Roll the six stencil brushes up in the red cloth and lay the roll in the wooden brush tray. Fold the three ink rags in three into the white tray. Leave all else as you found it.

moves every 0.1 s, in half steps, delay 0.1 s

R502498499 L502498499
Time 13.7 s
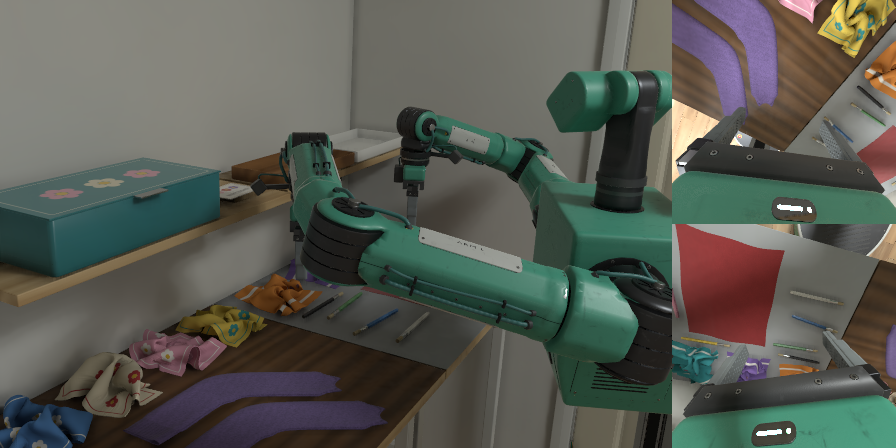C517 R547620639500600500487500401110e623594683 L489621565500600500514500599110e504578472

R502496499
R501494498
R501490496e498488499 L501500496e498498501
R503486497e500484500 Le498496501
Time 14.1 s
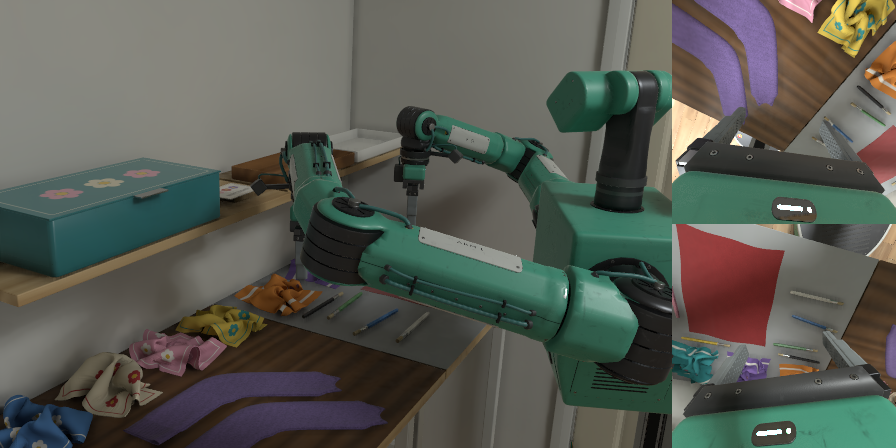C517 R546619639500600500487500401110e623594683 L489621565500600500514500599110e504578472

R503482497e500482500 Le498494501
R502478499e498480499 Le498494501
R501474498e498476499 Le498490501
R501472498e498472499 Le498490501
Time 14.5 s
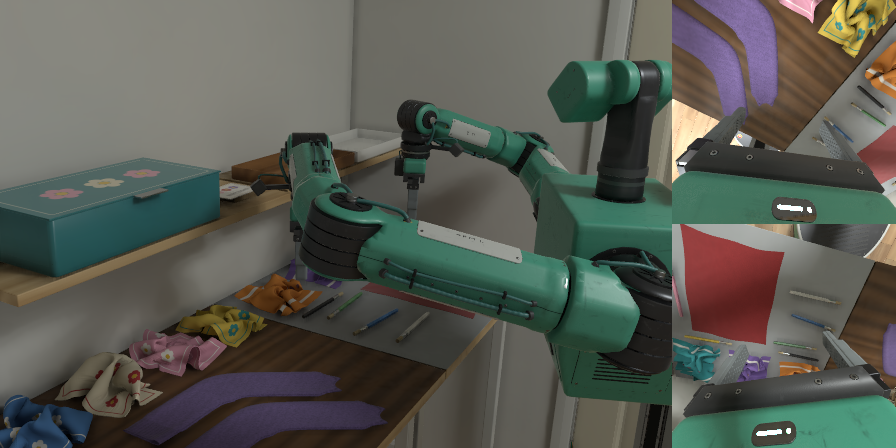C517 R547615639500600500487500401110e623590683 L489622564500600500514500599110e504576472

R503470497e498468499 Le496488501
R503466497e498466499 Le496486501
R503464497e498464499 Le496484501
R501460498e498462499 Le498484501
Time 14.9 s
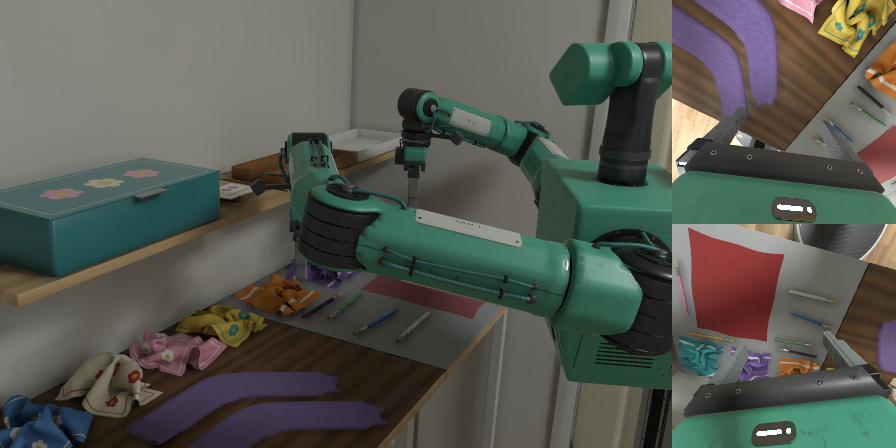C517 R547608639500600500487500401110e623583683 L489622564500600500514500599110e503573471

R501458498e498460499 Le498486501
R502456499e498462499 Le497488503
R503456497e498460499 Le497486503
R503458497e498460499 Le497486503
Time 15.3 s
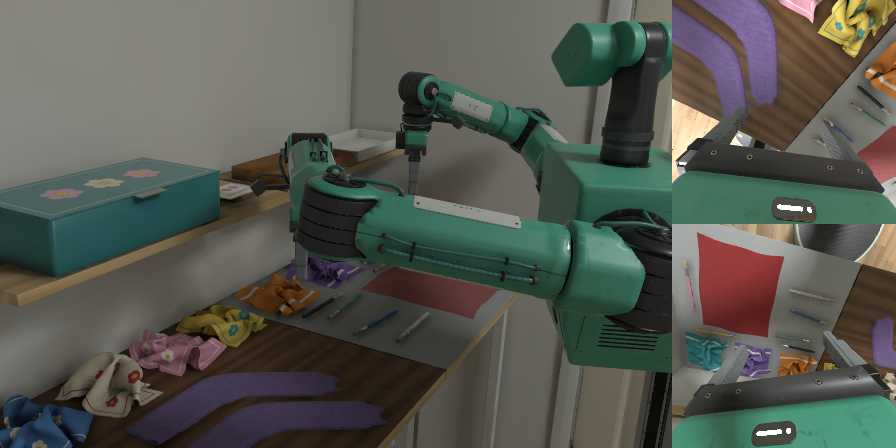C517 R547599639500600500487500401110e623575683 L489622565500600500513500599110e502569471

R501460498e498460499 Le497484503
R501460498e498460499 L503500497e497484503
R503462497e498462499 Le497484503
R503458497e498458499 Le499482504
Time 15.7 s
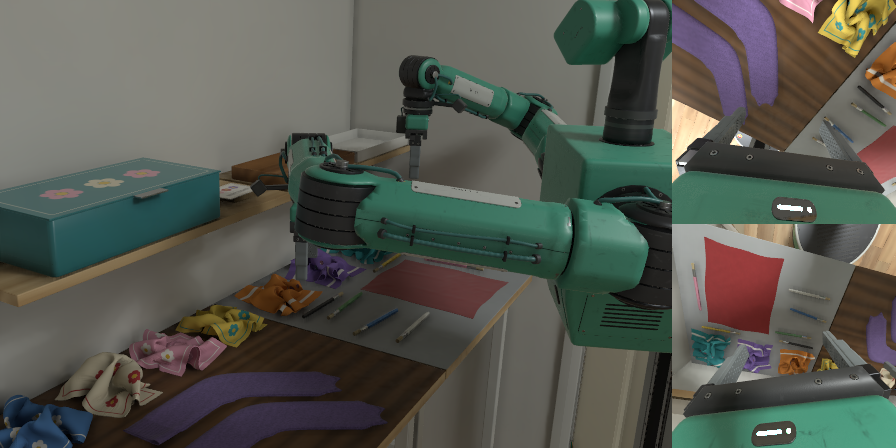C517 R546591639500600500487500401110e623567683 L489622564500600500514500599110e502565471

R502460499e498460499 L502498499e499484504
R501458498e498460499 Le499484504
R501466496e498464499 Le499486504
R503468497e498468499 Le499488504
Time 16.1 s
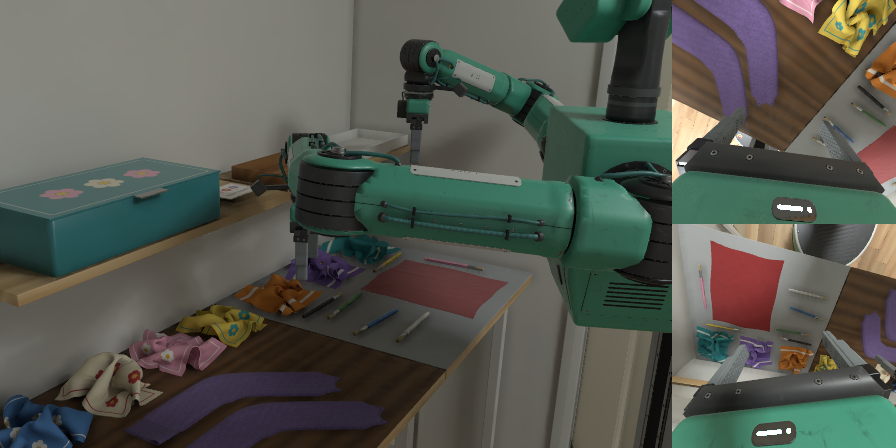C517 R546582639500600500487500401110e623557683 L489622564500600500514500599110e501560471

R502466499e498466499 Le499486504
R502462499e498464499 Le498484506
R503464497e498464499 Le501486504
R503466497e498466499 Le501488504
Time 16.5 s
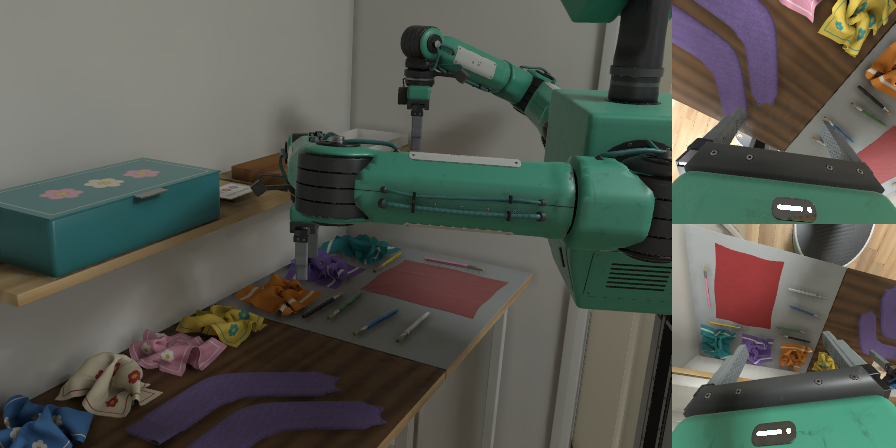C517 R547574639500600500487500401110e623550683 L489622565500600500514500599110e501557472

R501466496e496468501 Le501490504
R501468496e498464499 Le501486504
R503472497e500466500 Le501484504
R502472499e500468500 L503496497e501484504
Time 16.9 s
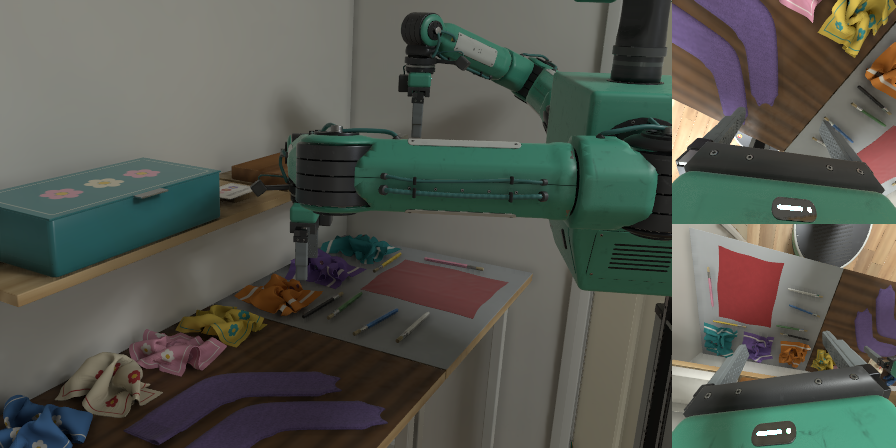C517 R546569639500600500487500401110e623544683 L489622565500600500514500599110e501554472

R502478499e500474500 Le501488504
R503482497e498480499 Le501494504
R503484497e498486499 Le503498505
R501486496e498488501
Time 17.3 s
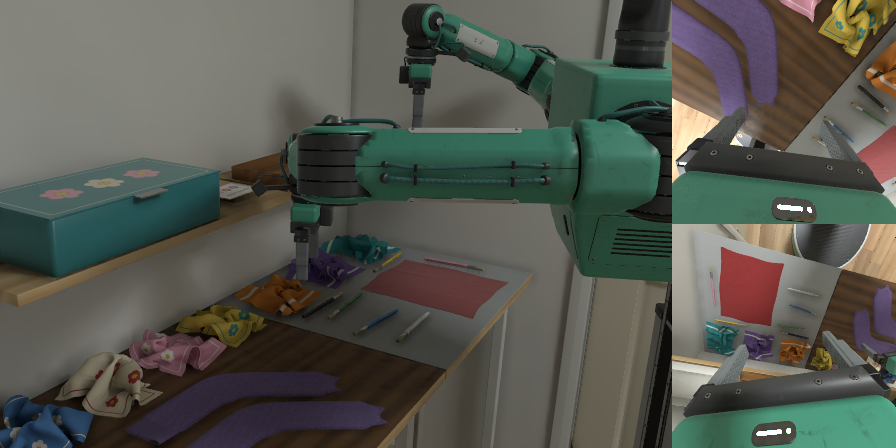C517 R547564639500600500487500401110e623539683 L489622564500600500514500599110e501551472

Re498494501
hold
hold
L503498490500504500500
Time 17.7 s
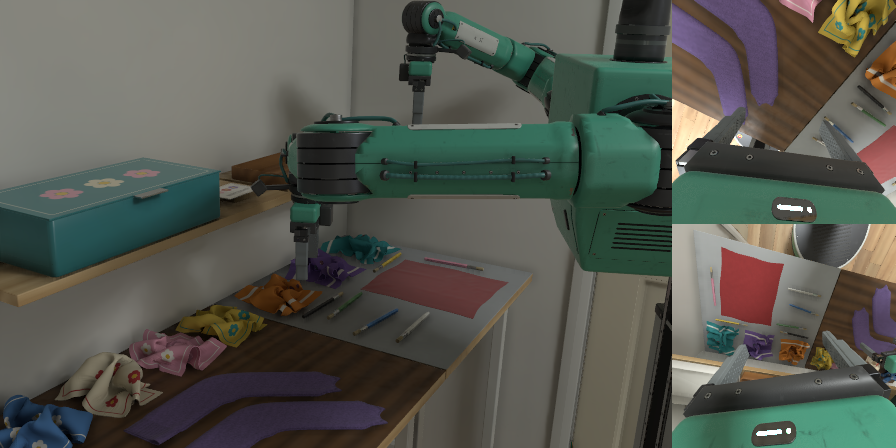C517 R546564639500600499487499401110e623538683 L489622565500600500514500599110e501551472

L506498481499508502493
L510502467499514502500
R503496497 L513504458498522501493
L516506446497528503500
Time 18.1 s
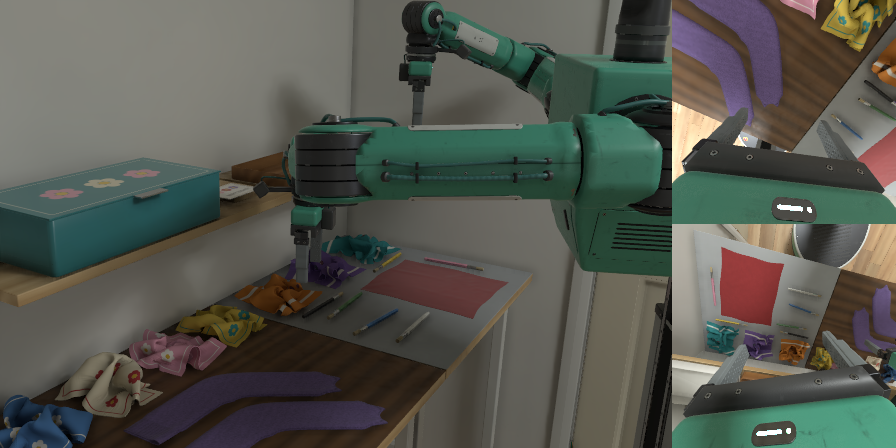C517 R546564639500600500487500401110e623538683 L491622560499600500522501598097e501551469

L518506441497530503493
L519506437497530503500e499492449
L517508436495532503493e501492450
L519508439495532503500e502492452
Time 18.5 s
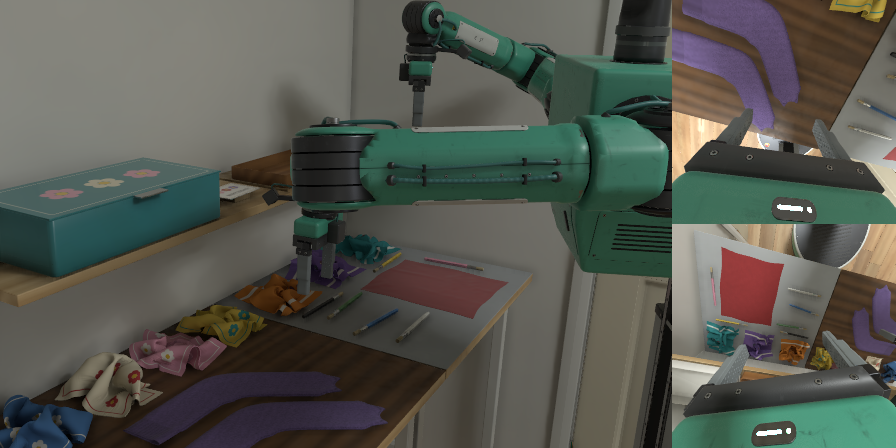C517 R547563639500600500487500401110e623538683 L494625545496600497546505588082e501549455

L519508439497530503493e503490455
L517508436497532503500e506496447
L517508436495532503493e506496452
L519508437495530503500
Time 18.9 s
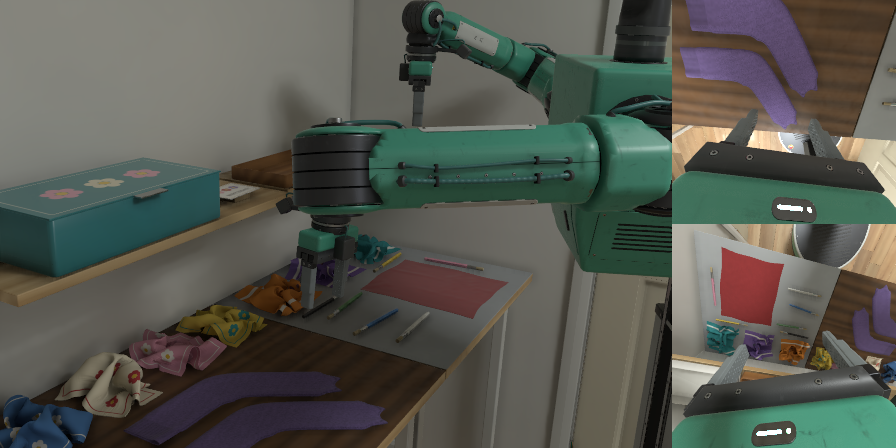C517 R547563639500600499487499401110e623538683 L497626534492600496564508576069e501548446

L519508439497530503493
L519508439497532503500
L519508439495532503493
L517508438495532503500
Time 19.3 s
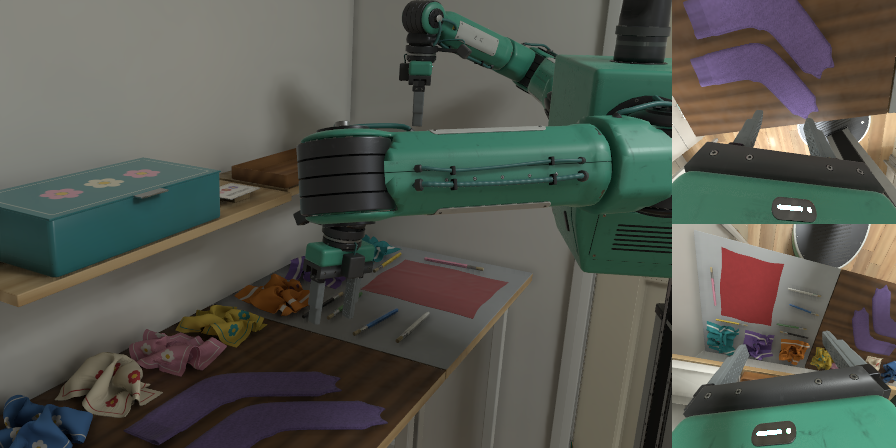C517 R547563639500600500487500401110e623538683 L501629519488599495582512556054e504547432

L517508438497532503493e517488451
L519508439497530503500
L518508441497530503495
L516508446498528501500
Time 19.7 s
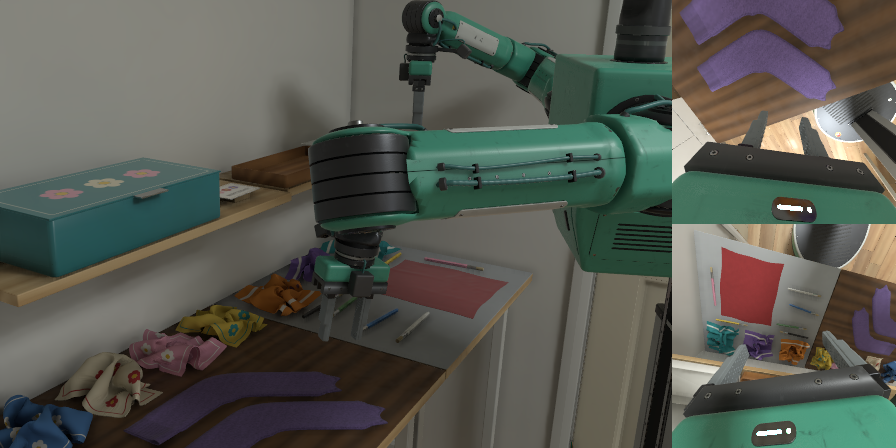C517 R547563639500600499487500401110e623538683 L505631506485599496592516535042e508545420

L514506454498524501500
L510504466498516501500
L507502477498510501500
L503500489
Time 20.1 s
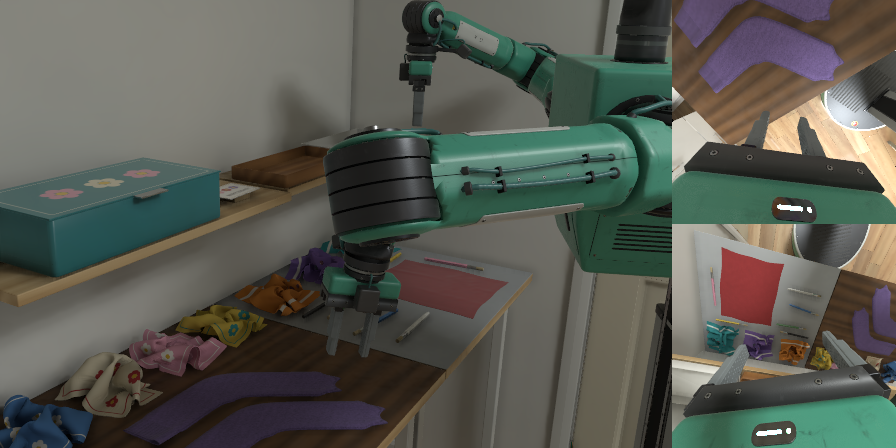C517 R547563639500600500487500401110e623538683 L507632498483599497596517522042e512544413

L503498497500502500497
L502498499500500500500
hold
hold
hold
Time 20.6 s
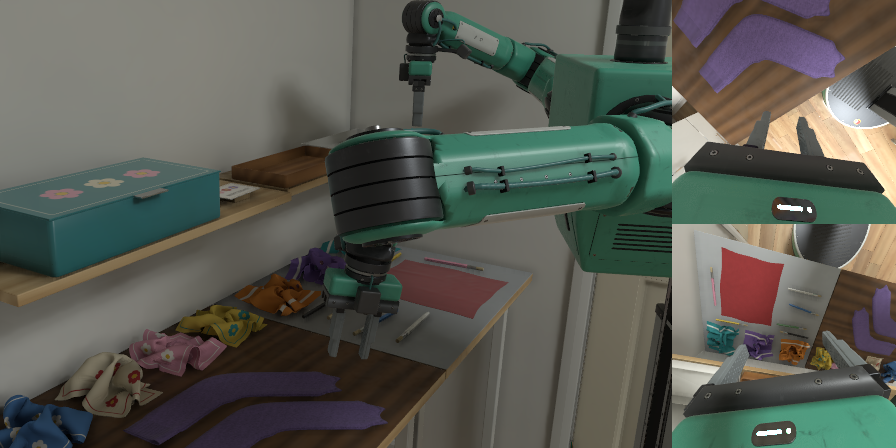C517 R547563639500600500487500401110e623538683 L507632498483599496596517521039e512544413

hold
hold
L503498497
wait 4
R498500493498500501500
R494504484495498503500
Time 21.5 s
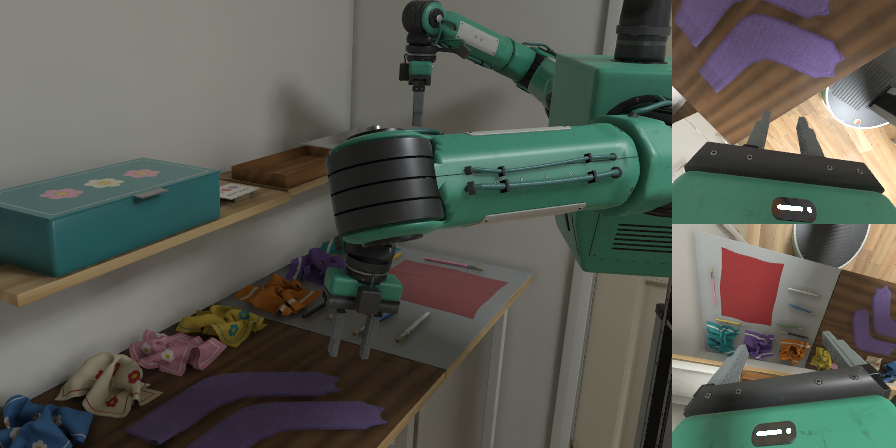C517 R546564638500600499487499401110e623538683 L507632498483599496596517521039e512544413

R490506472491496503500
R484508462488494507500
R479510452483494507500
R476512442479494508500
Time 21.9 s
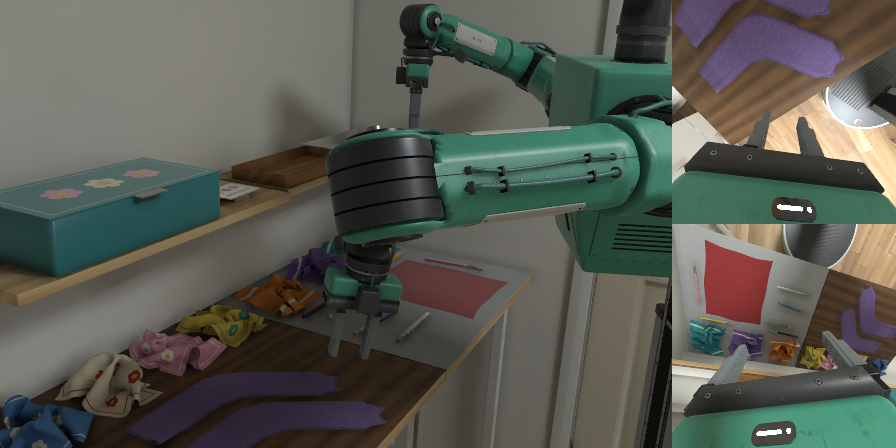C517 R543565632497600491491491401110e622537683 L507632498483599496596517521039e512544413

R474512434474494509500
R471512424470494510500
R469510415465496512500
R467506409461498511500
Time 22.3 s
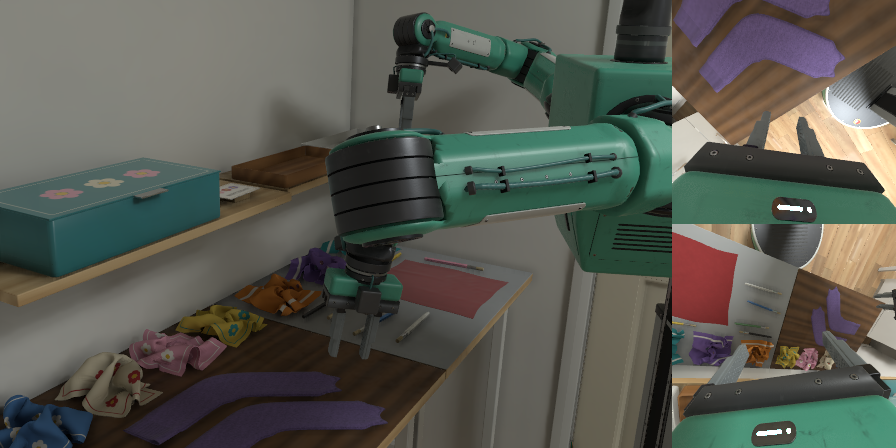C517 R536569615490594467497467406110e618535683 L507632498483599496596517521039e512544413

R467502402459500513500
R466498400457502512500
R464492399453506511500
R463486403451510510500
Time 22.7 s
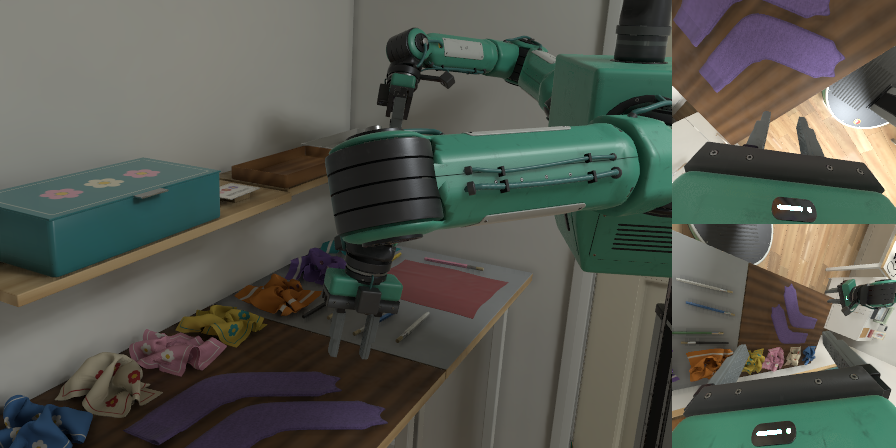C517 R529569597484581443499442418110e614533682 L507632498483598496596517521039e512544413

R461482409451516510500
R457480416450520508500
R454480425450524506500
R452480437453528503500e462498495
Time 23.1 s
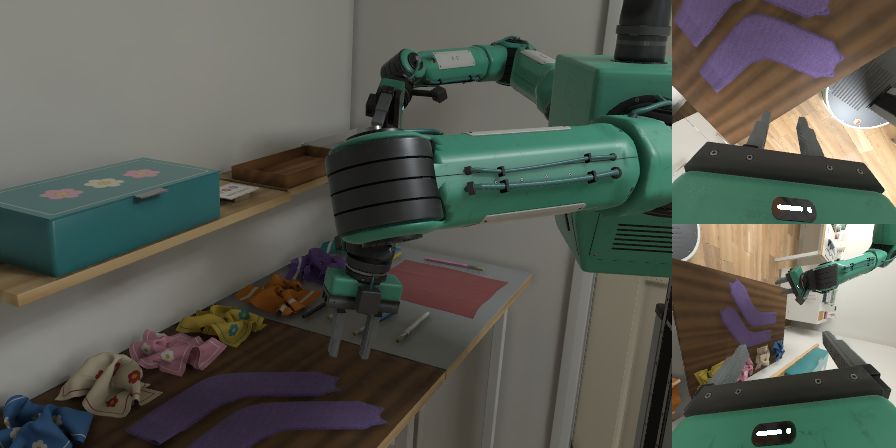C517 R519566578471554421494416445110e607533682 L507632498483598496596517521039e512544413

R450482451456532501500e461500492
R446488463458534500500e458512494
R446498477461538497500e460518494
R448506491464540495500
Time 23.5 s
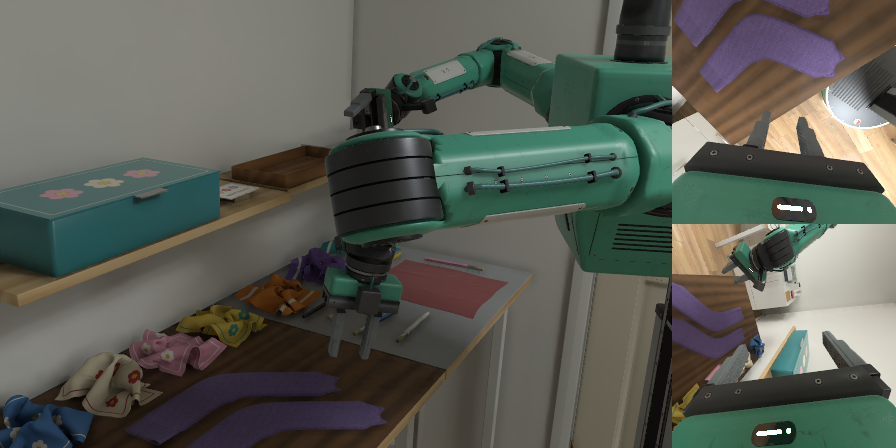C517 R507563568452528417484404477110e598534681 L507632498483598496596517521039e512544413

R452514500469542493500e464524493
R455522509474542490500e466520494
R459530517478542489500e465518491
R468536522482540490500e467522490
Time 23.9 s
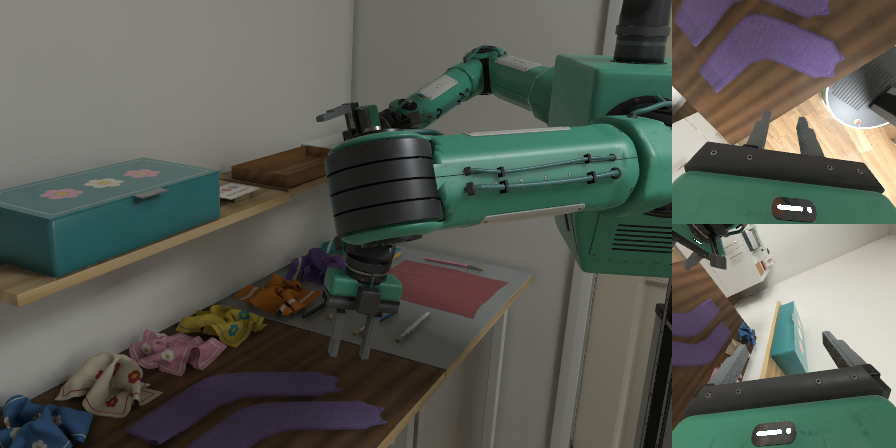C517 R495569570426514434474404509110e589539679 L507632498483599496596517521039e512544413

R475542526487538488500e475526494
R481542528491536489500
R488542526493532489500
R493540523495528488500
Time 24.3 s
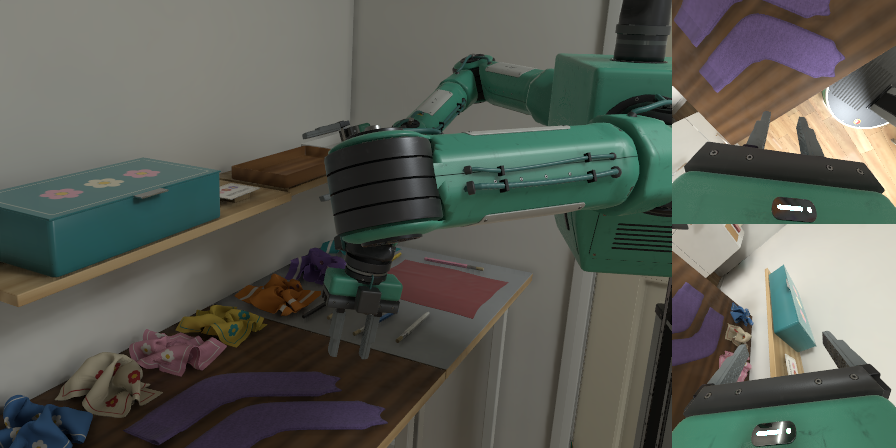C517 R490578576413516454470408524110e584544678 L507632498483598496596517521039e512544413

R496534522497524489500e483518495
R501530519497520491500
R504524516498516493500
R503516509499512496500
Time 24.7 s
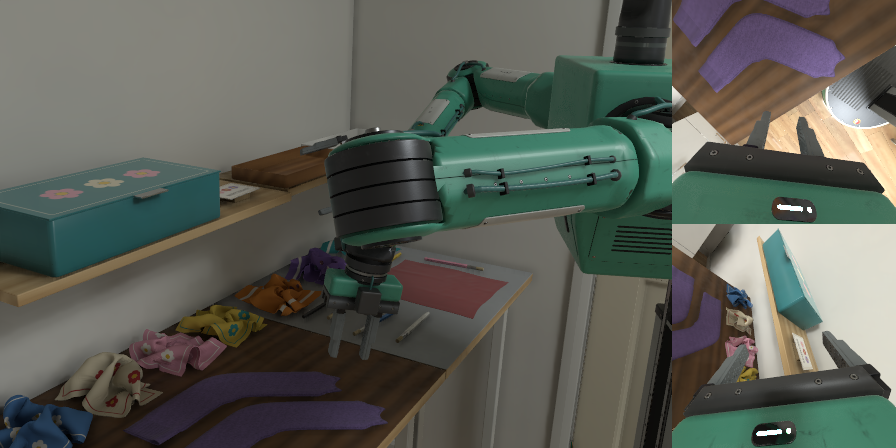C517 R490586581408522468468411531110e582547677 L507632498483599496596517521039e512544412

R503510505501506498500
hold
hold
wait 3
R503496497
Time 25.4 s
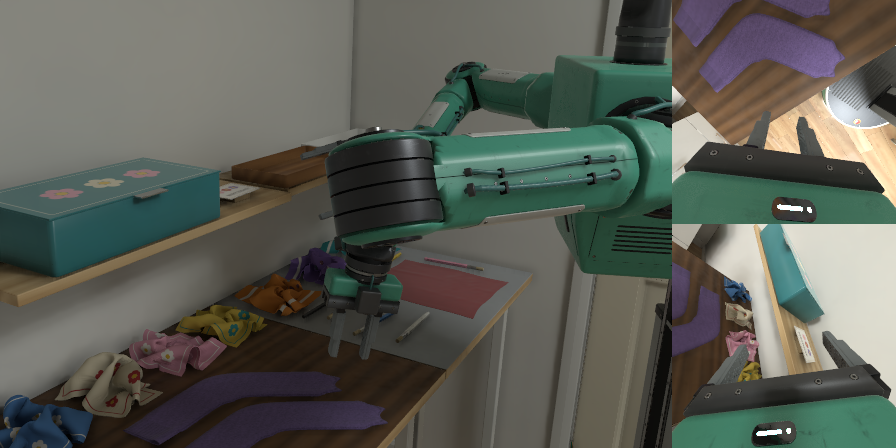C517 R490587582407523470468411532110e582547677 L507632498483599496596517521039e512544412

hold
hold
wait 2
R501500498497502497500
R498502499487508494500
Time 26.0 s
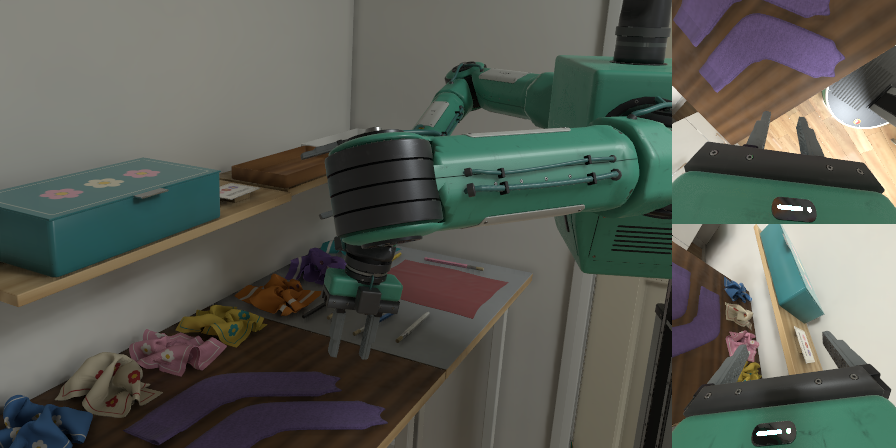C517 R490587581407523470468411532110e582547677 L507632498483599496596517521039e512544412

R492504498478512491500e487520494
R488506498469516486500e487528494
R487512500460522481500e482530490
R485516500450528479500e477536487
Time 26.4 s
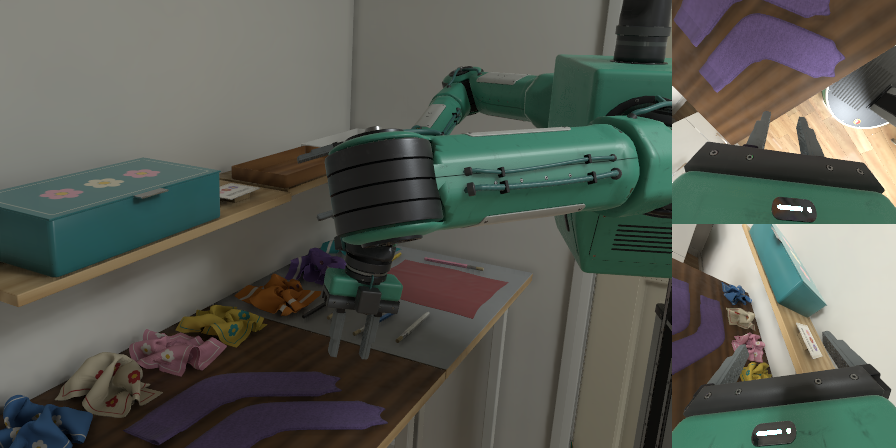C517 R488588581407526474465420548110e580551676 L507632498483598496596517521039e512544413

R485522500443532474500e479542487
R487526500435536472500e482552484
R491532503430542470500e484558483
R494538505426548467500e486566479
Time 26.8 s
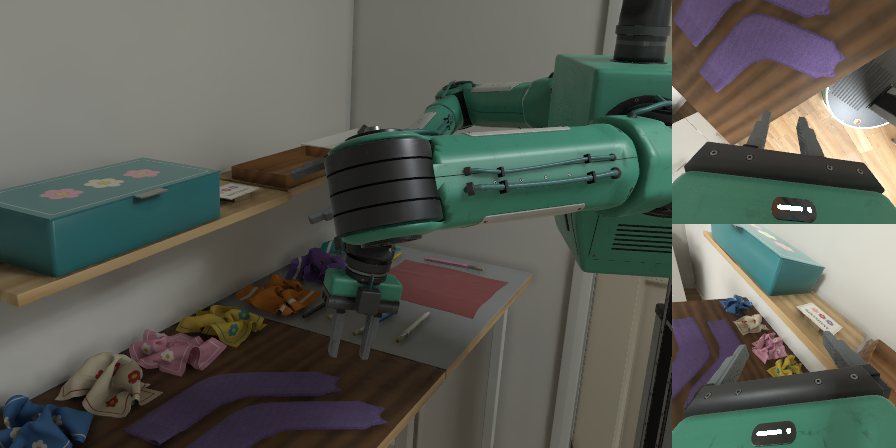C517 R484593582408535484468456584110e576560673 L507632498483599496596517521039e512544413

R499544504425550465500e490568478
R505550504426554463500e494570477
R513552506427556463500e501572475
R520552504429558464500e508572475
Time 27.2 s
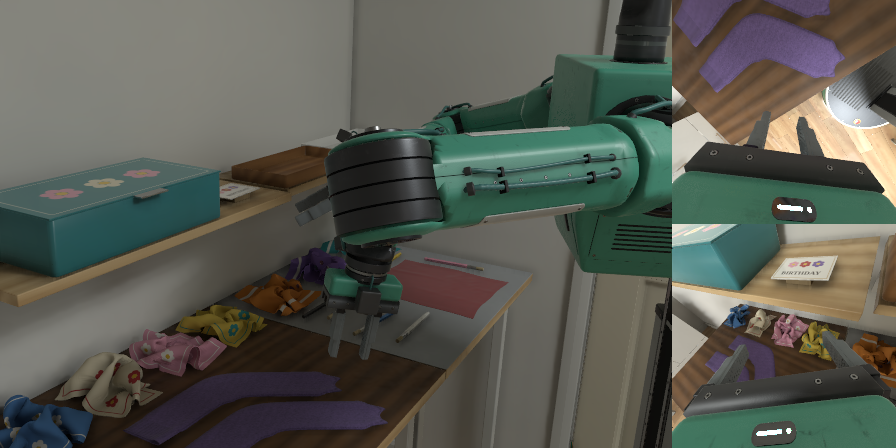C517 R484604583417555494507521597110e574578667 L507632498483599496596517521039e512544413

R525552506434558463500e512570474
R530550505440556463500e516564476
R532548504446554465500e518560476
R532542505454550467500e519554479
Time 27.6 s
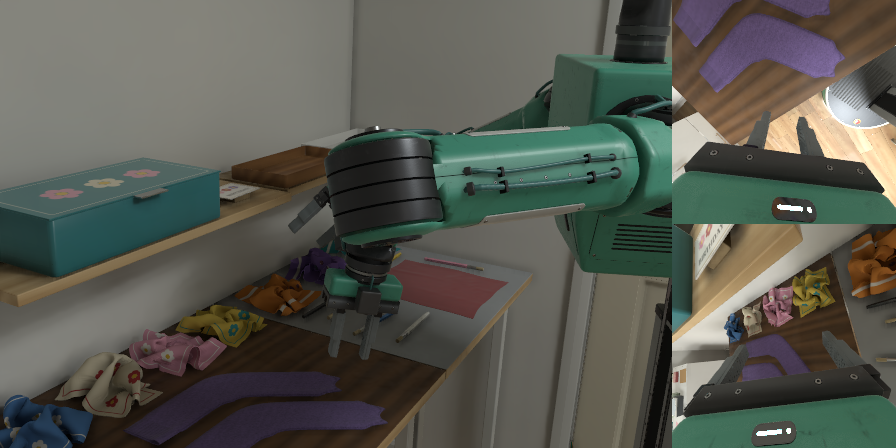C517 R489615584431572495550552569110e577589664 L507632498483599496596517521039e512544413

R532536504461544471500e518546481
R529528502470536476500e517536484
R522522503477528480500e513528485
R516514501485518487500e509520490
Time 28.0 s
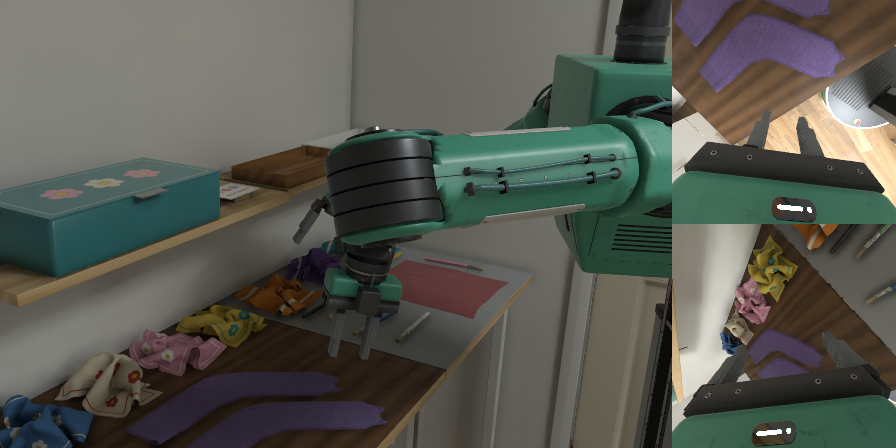C517 R495624585448585490581553527110e583601659 L507632498483599496596517521039e512544413

R511506499492510493500
R504500499
hold
hold
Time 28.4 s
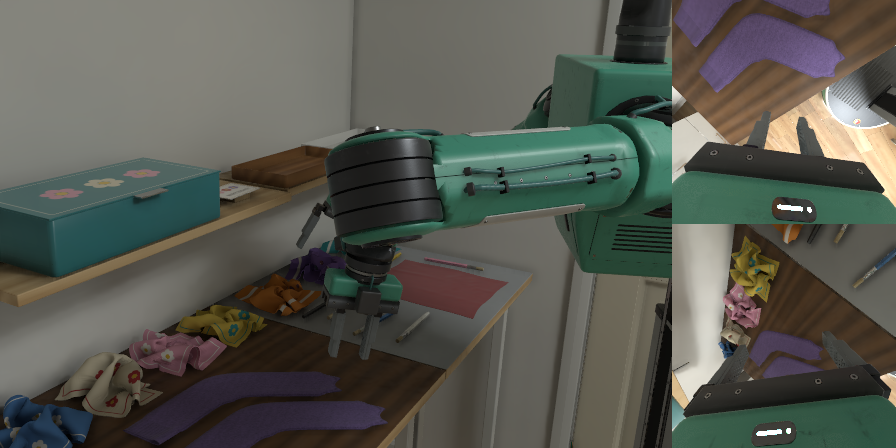C517 R497625586451587489585550518110e583602659 L507632498483599496596517521039e512544413

R502498499
Re503520484
Re511548464
Re514566448
Re514570440
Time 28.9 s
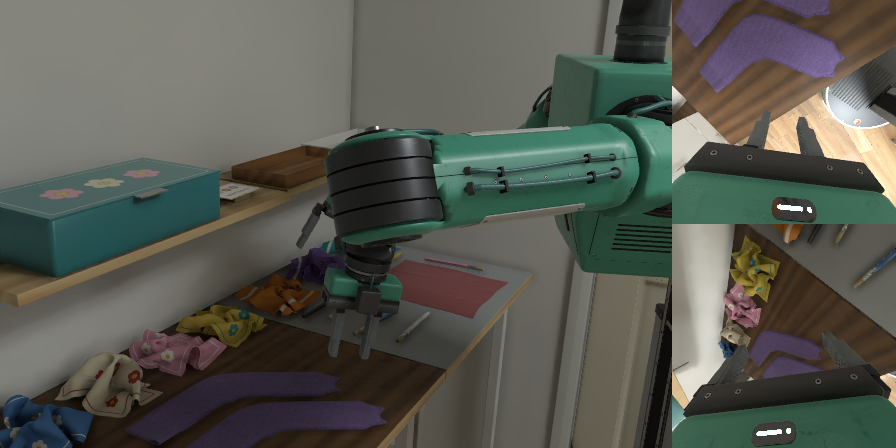C517 R497625586451587489585550518110e585607655 L507632498483599496596517521039e512544413

Re515570431
R503498497e512566424
Re510562419
Re509558415
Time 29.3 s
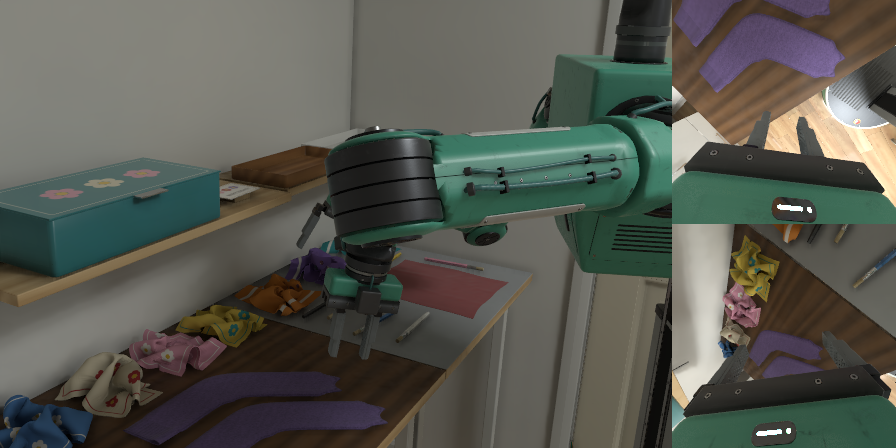C517 R497625586451587489585550518110e589622641 L507632498483599496596517521039e512544413

Re506554410
Re505546407
Re502540404
Re498528422
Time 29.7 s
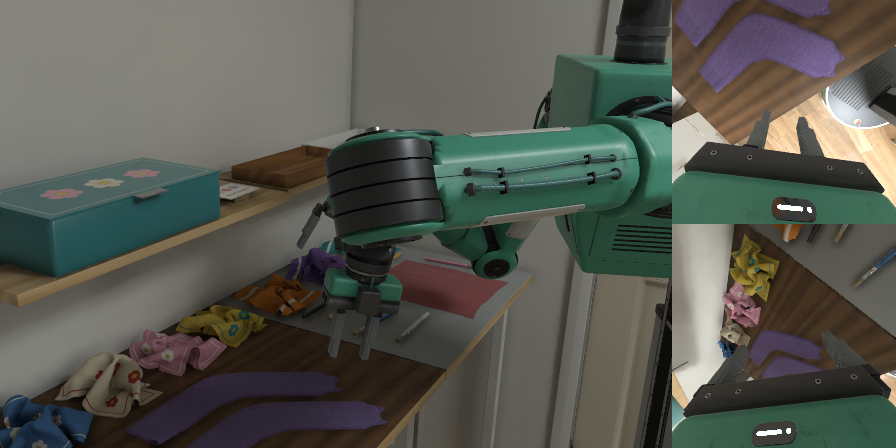C517 R497625586451587489585550518110e592636617 L507632497483599496596517521039e512544413

hold
hold
R502500501501500498500 L502498501
hold
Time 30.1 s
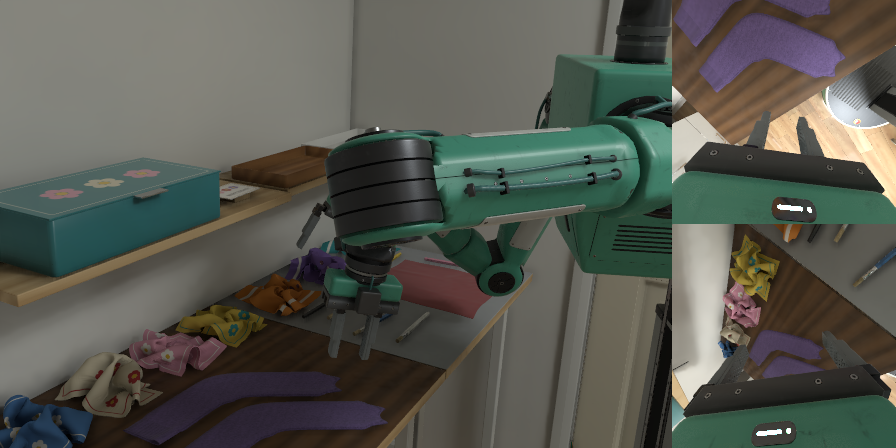C517 R497625585451587489585550518110e592638612 L507632497483599496596517521039e512544413

R502498499500500500500
B500499497
R502498501 B500497488
B500493476
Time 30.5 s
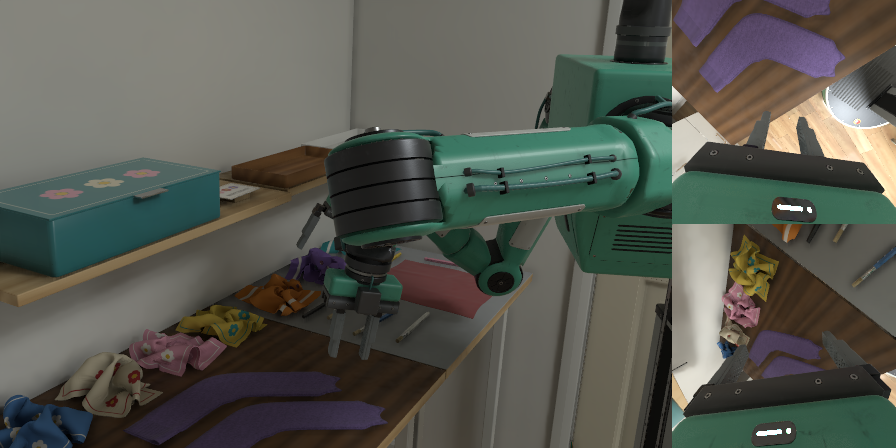C517 R497625586452587489585549518110e592638613 L507632498483599497596517521039e512544413

B499489464
B499486454
B499484445
B498482437
